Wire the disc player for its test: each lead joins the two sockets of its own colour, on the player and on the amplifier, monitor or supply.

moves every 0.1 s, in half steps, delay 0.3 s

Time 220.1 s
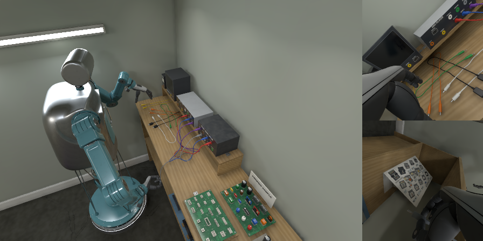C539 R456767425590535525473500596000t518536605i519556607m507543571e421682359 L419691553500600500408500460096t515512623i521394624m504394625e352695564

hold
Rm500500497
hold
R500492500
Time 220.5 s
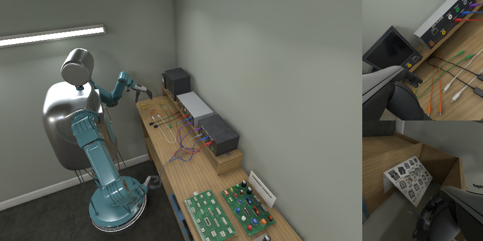C539 R456767425590535525473500596000t518536606i519556608m507543567e421682359 L419691553500600500408500460096t515512623i521394624m504394625e352695564

R498484499m500501498
R494470498
R491462495
R493472496
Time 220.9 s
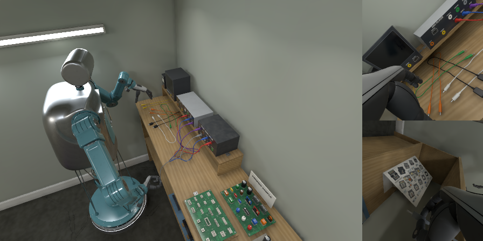C539 R456766425590535525473500596000t518536606i519556608m507543564e421682359 L419691553500600500408500460096t515512623i521394624m504394625e352695564

R498488499
hold
hold
hold
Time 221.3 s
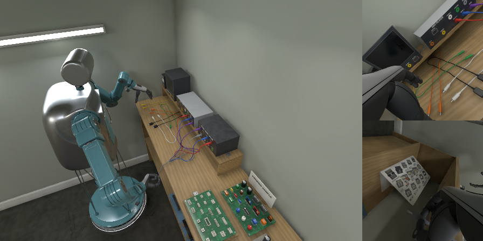C539 R455760424590536525473500596000t518536606i519556608m507544563e421677355 L419691553500600500408500460096t515512623i521394624m504394625e352695564

hold
Re487506496
Re474508489
Re468508488
Re470508490
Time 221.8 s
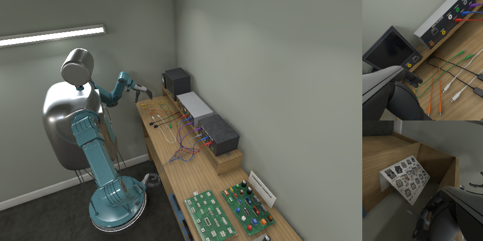C539 R455760424590535525473500596000t518536606i519556608m507544563e421677355 L419691553500600500408500460096t515512623i521394624m504394625e352695564

Re470508490
Re469510492
Re471506491
R499490497498500508500
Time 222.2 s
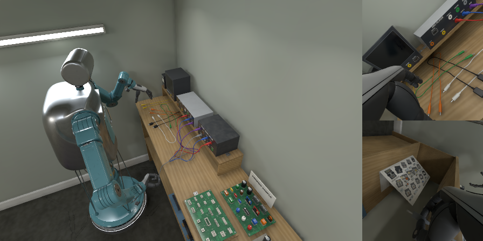C539 R455760424590535525473500596000t518536606i519556608m507544563e415678353 L419691553500600500408500460096t515512623i521394624m504394625e352695564

R499480496496500520500
R504470495493500527500
R504466495489500532500
R503458497488500536500
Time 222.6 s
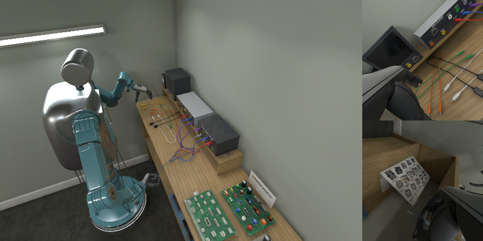C539 R455759424589539525473500596000t518536606i519556608m507544563e410679351 L419691553500600500408500460096t515512623i521394624m504394625e353696564

R503452499489500539500
R504452501490498537500
R506456502492498531500
R506460502493500529500
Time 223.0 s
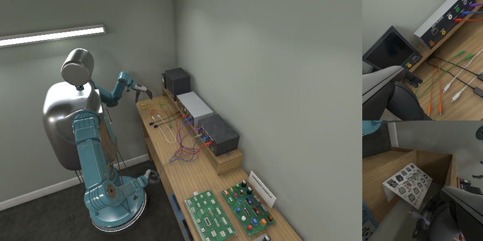C539 R455752423577561521473501596000t518536606i519556608m507544563e414668345 L419691553500600500408500460096t515512623i521394624m504394625e353696564

R503466503494500523500
R505474504494500517500
R503482503496500513500
R503482503496500511500
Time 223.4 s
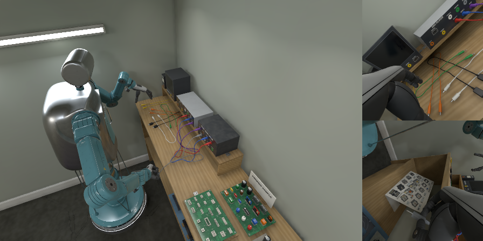C539 R455744423561578517472500596000t518536606i519556608m507544563e419656343 L419691553500600500408500460096t515512623i521394624m504394625e353696564

R503484503496500511500
R504482501496502511500
R504482501499502510500
R503484503499500510500
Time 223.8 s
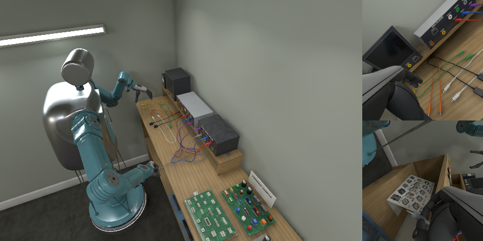C539 R455740424553583515472501596000t518536606i519556608m507544563e424649344 L419691553500600500408500460096t515512623i521394624m504394625e353696564

R503484503496500511500
R508482502494500511500
R508480501494502511500e511478506
R505476504496500513500e506482502
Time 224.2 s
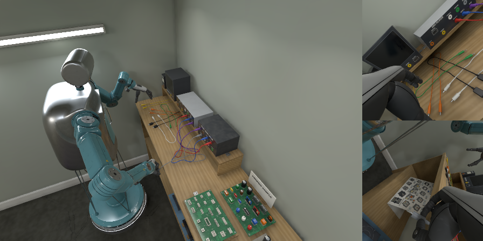C539 R456736424547587514472500596000t518536606i519556608m507544563e426645345 L419691553500600500408500460096t515512623i521394624m504394625e353696564

R502476507497500516500e504488501
R503474509497500516500e506488502
R504474508495500515500
R504474506496500513500
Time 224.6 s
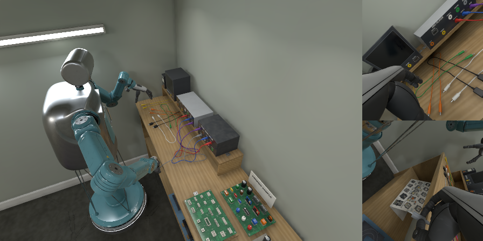C539 R457732424539592510473501596000t518536606i519556608m507544563e429640346 L419691553500600500408500460096t515512623i521394624m504394625e352695564

R507466511496500518500
R515442520492500531500e518488514
R521418532489506541500e530488524
R522412541490522543500e530492524
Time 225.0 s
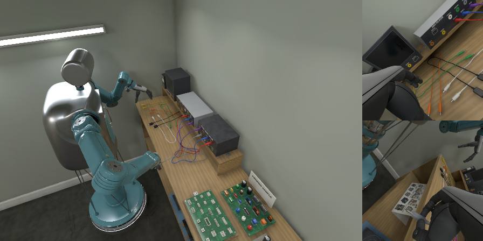C539 R457727426529595508473501596000t518536606i519556608m507544563e430638346 L419691553500600500408500460096t515512623i521394624m504394625e353696564

R524414548493540540500e527490521
R525418552497554535500
R526424555499562529500
R527430559502570520500
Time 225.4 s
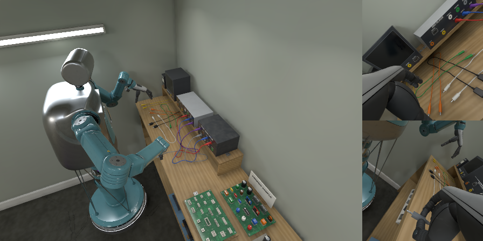C539 R460710433502600500482500598000t518536606i519556608m507544563e435636350 L419691553500600500408500460096t515512623i521394624m504394625e352695564

R524438561503574511500
R523450558500574506500
R521460557499572504500
R524466561496576505500e540488551
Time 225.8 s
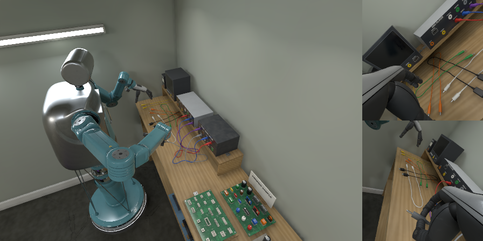C539 R465695444485599504528501596000t518536606i519556608m507544563e439632354 L419691553500600500408500460096t515512623i521394624m504394625e352695564

R527470566498584508500 Le503502499
R530478569496590511500
R532482569498592514500
R531492565499594516500
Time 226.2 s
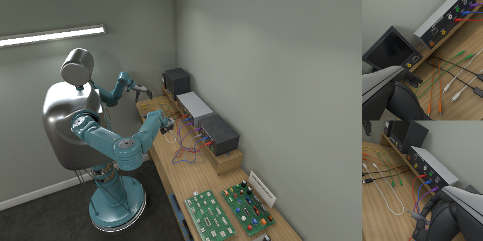C539 R470687457484598510573505568000t518536606i519556608m507544563e446627362 L419691553500600500408500460096t515512623i521394624m504394625e352695564

R533500561503594518500
R532506557505592516500e525492605
R534512551507590517500e516498598
R532516544512586514500e510508585
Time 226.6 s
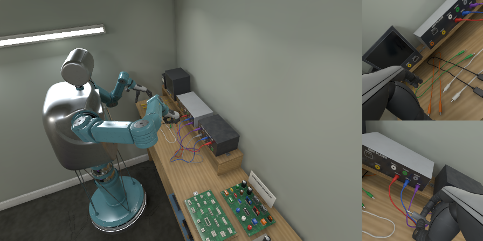C539 R477684471483597519598515510000t518536606i519556608m507544563e457623384 L419691553500600500408500460096t515512623i521394624m504394625e353696564

R531520540515580513500
R529520533515574511500
R527522528514570509500
R526522523513562504500i504481485m500501500
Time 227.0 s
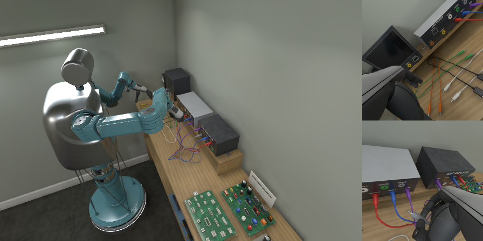C539 R484686482489593535583528451000t518536606i519556608m507544563e461624404 L419691553500600500408500460096t515512623i521394624m504394625e353696564

R525520519512554502500e498514537
R521520513510542501500
R518516510506528500500
R513510506504514499500
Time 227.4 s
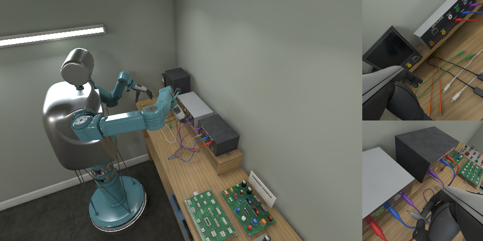C539 R490691488503589546550538422000t518536606i519556608m507545563e461629415 L419691553500600500408500460096t515512623i521394624m504394625e352695564

hold
hold
hold
R507500504499502502500
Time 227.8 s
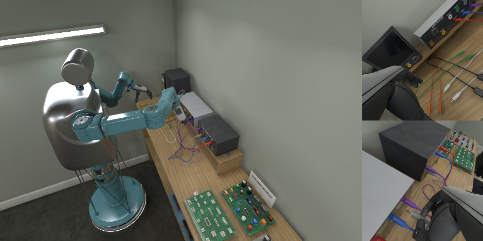C539 R494693490511587549535542416000t518536606i519556608m507545563e461631420 L419691553500600500408500460096t515512623i521394624m504394625e353696564

R516500507499504502500
R516500507
R513500504
R511500504
R511500506
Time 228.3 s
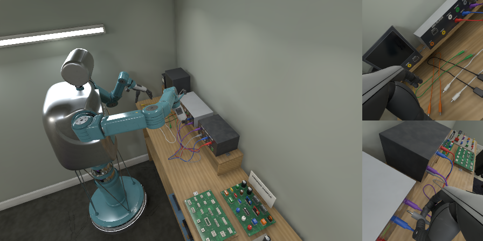C539 R495693491511587548534542416000t518536606i519556608m507545563e461631421 L419691553500600500408500460096t515512623i521394624m504394625e353696564

R507500504
hold
hold
R496500499
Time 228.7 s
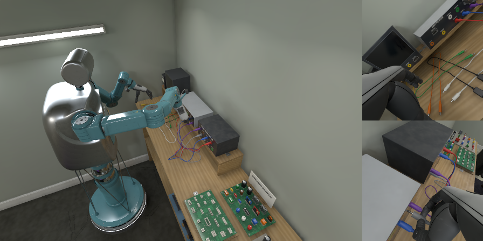C539 R497694492511587548533542416000t518536606i519556608m507545563e461632423 L419691553500600500408500460096t515512623i521394624m504394625e353696564

R485500495t503518489
R475500492
R474498489
R484500493
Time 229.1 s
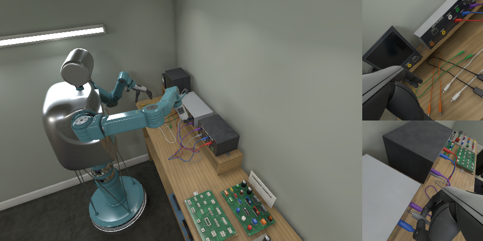C539 R497693492512587548533542416000t518536606i519556608m507545563e461632423 L419691553500600500408500460096t515512623i521394624m504394625e353696564

hold
hold
hold
R511498504501498498500
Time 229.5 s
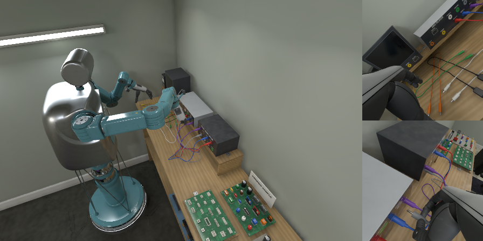C539 R493693490512587548534542416000t518536606i519556608m507545563e461632420 L419691553500600500408500460096t515512623i521394624m504394625e353696564

R523496507502498494500
R521496507
R515498507
R513500506
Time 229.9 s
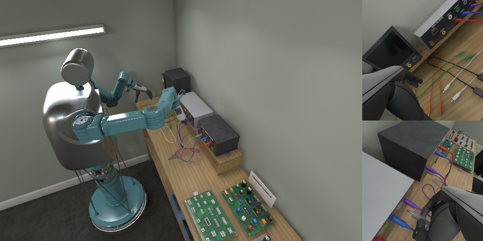C539 R494693490512587549534542416000t518536606i519556608m507545563e461632420 L419691553500600500408500460096t515512623i521394624m504394625e353696564

R511500504
R508500502
hold
hold
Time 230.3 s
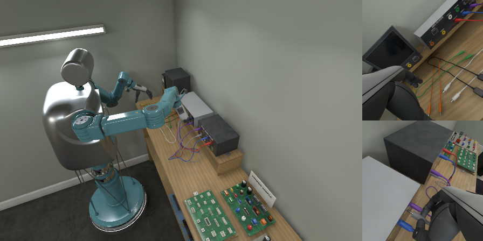C539 R498693492513586549535542416000t518536606i519556608m507545563e461632422 L419691553500600500408500460096t515512623i521394624m504394625e353696564

hold
R508498502
R513498506
R516498507
R518500508
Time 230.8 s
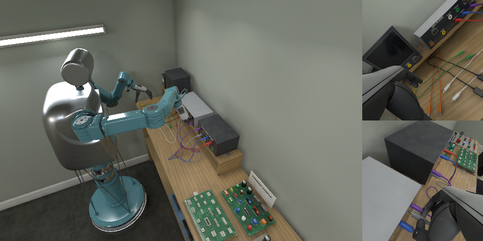C539 R498693492513586549535542416000t518536606i519556608m507545563e461632422 L419691553500600500408500460096t515512623i521394624m504394625e353696564

R520498509501500498500
R522498509e496496511
R518498508e497494510
Rt504519489i504481487e498496506
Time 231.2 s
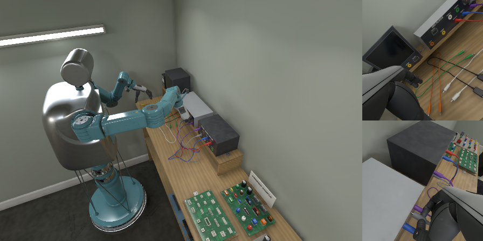C539 R500693493513586549535542416000t517536606i519556608m507545563e460633424 L419690553500600500408500460096t515512623i521394624m504394625e353696564

hold
hold
Lm500501500
Li498500500m500515500
